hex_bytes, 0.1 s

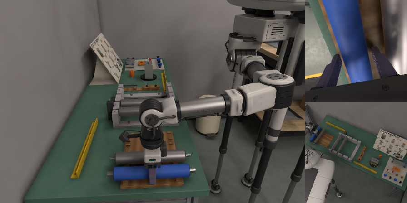R -9 523 493, 0 100 -1, -5 1 100, 57. Base. Camera 553, -1 47 88, 100 1 0

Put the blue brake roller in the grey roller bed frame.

800800800800800800D97800800800
